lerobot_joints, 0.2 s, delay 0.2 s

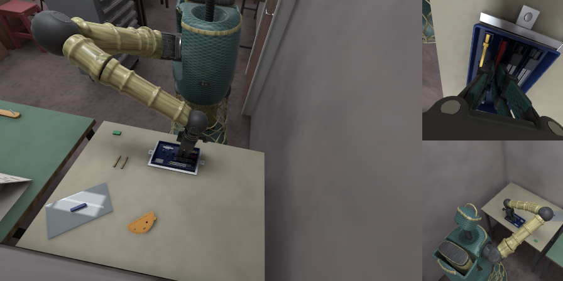R joints 121 29 56 121 106 75 -1, 582 -81 31, -5 -22 -97, 99 -16 -1, 8. Torso joints 504. Base. Camera 1061 -32 776, -60 8 -80, 0 99 10
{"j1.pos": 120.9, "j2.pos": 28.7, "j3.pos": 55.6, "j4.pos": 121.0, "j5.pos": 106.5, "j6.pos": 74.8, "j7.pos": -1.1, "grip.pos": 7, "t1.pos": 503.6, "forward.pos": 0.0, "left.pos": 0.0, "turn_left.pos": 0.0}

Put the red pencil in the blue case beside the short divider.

{"j1.pos": 120.7, "j2.pos": 28.7, "j3.pos": 55.4, "j4.pos": 121.0, "j5.pos": 106.2, "j6.pos": 74.6, "j7.pos": -1.0, "grip.pos": 21, "t1.pos": 503.6, "forward.pos": -0.2, "left.pos": 0.0, "turn_left.pos": 0.0}
